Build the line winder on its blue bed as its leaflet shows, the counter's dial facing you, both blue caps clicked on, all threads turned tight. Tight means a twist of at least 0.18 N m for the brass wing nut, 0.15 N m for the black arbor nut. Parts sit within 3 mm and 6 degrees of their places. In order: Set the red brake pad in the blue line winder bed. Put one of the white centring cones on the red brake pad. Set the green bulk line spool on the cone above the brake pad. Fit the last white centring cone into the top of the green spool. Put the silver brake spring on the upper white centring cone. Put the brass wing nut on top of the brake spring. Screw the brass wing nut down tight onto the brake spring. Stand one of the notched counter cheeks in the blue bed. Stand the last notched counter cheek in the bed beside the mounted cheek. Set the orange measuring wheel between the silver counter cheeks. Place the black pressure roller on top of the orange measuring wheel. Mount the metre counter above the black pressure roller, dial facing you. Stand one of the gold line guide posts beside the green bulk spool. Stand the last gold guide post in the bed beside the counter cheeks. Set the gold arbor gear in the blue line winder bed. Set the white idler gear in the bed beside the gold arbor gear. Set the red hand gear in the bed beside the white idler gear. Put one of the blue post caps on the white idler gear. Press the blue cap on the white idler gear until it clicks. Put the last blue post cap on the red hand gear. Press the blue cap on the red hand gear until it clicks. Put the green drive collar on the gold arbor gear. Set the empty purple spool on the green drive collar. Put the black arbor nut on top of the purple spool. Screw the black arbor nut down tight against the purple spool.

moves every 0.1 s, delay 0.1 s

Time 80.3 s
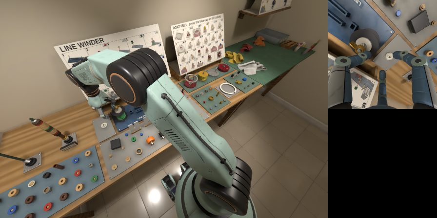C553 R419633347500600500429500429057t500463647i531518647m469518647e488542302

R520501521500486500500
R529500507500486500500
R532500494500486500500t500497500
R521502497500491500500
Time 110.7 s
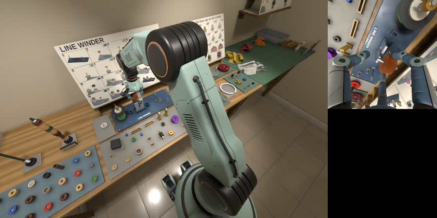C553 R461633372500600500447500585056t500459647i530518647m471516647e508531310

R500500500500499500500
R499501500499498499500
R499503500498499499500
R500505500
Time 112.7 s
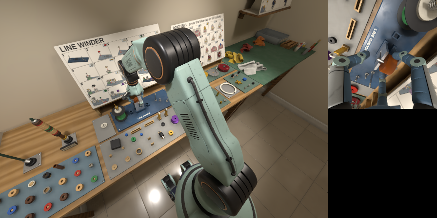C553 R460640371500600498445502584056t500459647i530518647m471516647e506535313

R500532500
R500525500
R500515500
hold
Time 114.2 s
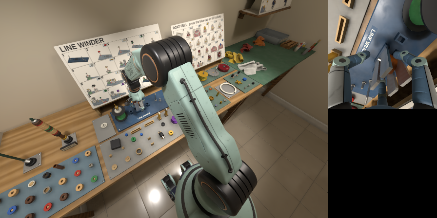C553 R460652371500600498445502584059t500460647i532519647m469517647e504540316

R500466500m496502500
R500471501m497502499
R500480500
R500491500
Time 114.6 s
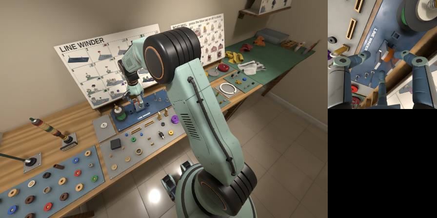C553 R460638372500600499445501584061t500461647i533520647m466519647e507534312

hold
R500500500
hold
R501499499t500505500i495497499m504498500
R506496493
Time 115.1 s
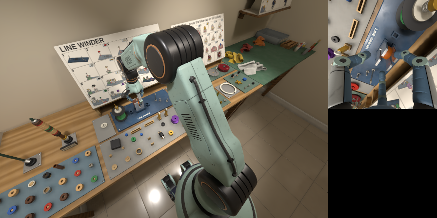C553 R460636371500600498445502584062t500461647i534520647m466519646e507533311

R513493484t500505500i495497500m504498500
R523495471t500504500m504498500
R532500459t500504499i496497499m505497499
R537506453500500500500t500501500i499499500m502499500
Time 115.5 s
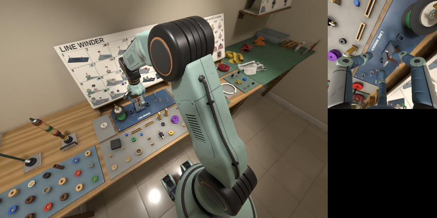C553 R464634367500600499445501584052t500466647i529517647m470517646e511527306

R537509453
R537513453500501500500
R536516454
R536519455
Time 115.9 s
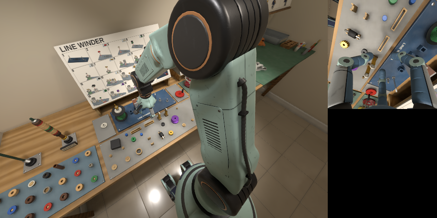C553 R482638344500600500446500584048t500468647i527516647m472516646e521516294

R534522457500500500500
R530525463
R524528470500501500500
R514525481
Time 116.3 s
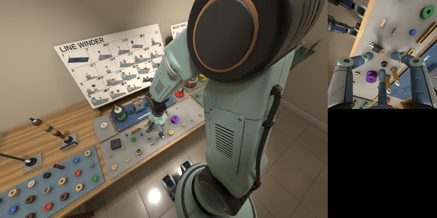C553 R495647328499600500446499584048t500468647i527516647m472516646e526513288

R506520491
R502511498
hold
R500500500
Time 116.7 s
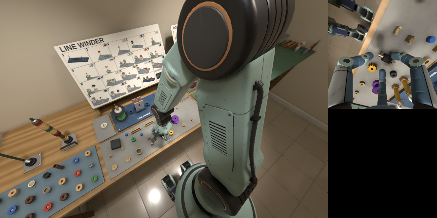C553 R500657321499600500447499585048t500468647i527516647m472516646e523515292

hold
R500501500
R500506500
R500511500
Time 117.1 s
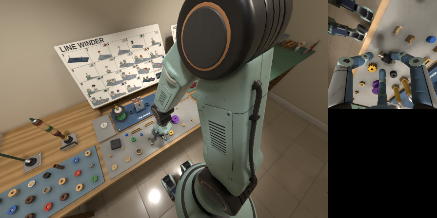C553 R500657321499600500447499585048t500468647i527516647m472516646e523515292

R499512500
R500511500
R500508500
R500504500
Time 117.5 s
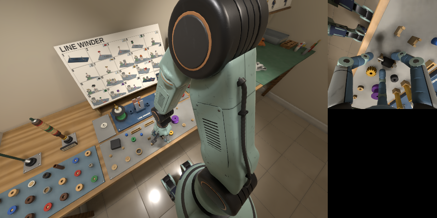C553 R500662321499600500447499585048t500468647i527516647m472516646e520518296

hold
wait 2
Ri497498501m503498501
hold
Ri496498501m504498501
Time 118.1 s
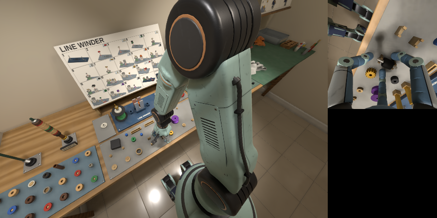C553 R500663321499600500447499585046t500468647i526515647m473515647e519518297

Ri496498500m504498501
Ri495497500m504498501
Ri495497500m505497500
Ri495497499m506497499
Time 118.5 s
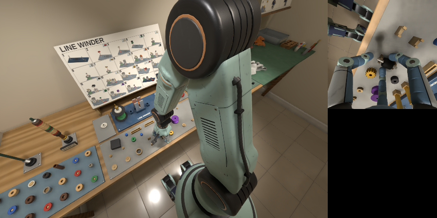C553 R500663321499600500447499585039t500468647i521512648m478513648e519518297

Ri494497499m506496499
Rm505497499
Ri494497498m506496498
Ri493497498m508497497
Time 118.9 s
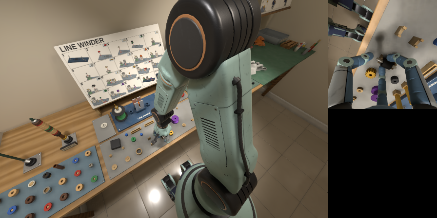C553 R500663321499600500447499585033t500468647i518510648m481510648e519518297

Ri492497497m509498496
R500498500i491498496m510499496
R500488500i490499496m511501496
R499476501i489501496
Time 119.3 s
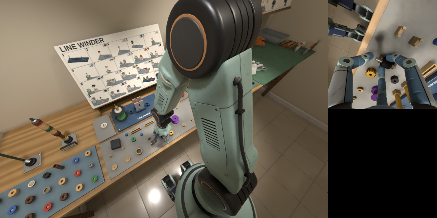C553 R500662321499600500447499585031t500468647i518508647m483508647e519518297

R495468507
R489465514
R482468523
R476472531
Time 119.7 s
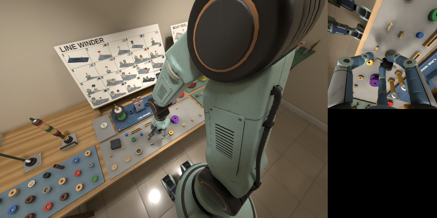C553 R497648325499600500447499585032t500468647i518510647m483510647e526513288

R472476536
R471479536
R470481538
R470483538
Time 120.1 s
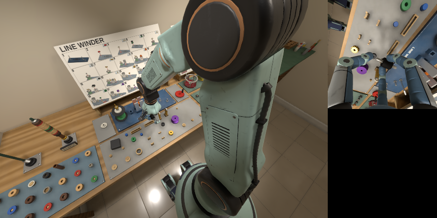C553 R485637340499600500447500585032t500468647i518510647m483510647e524514290

R470486539
R469488540
R468491540
R469494538
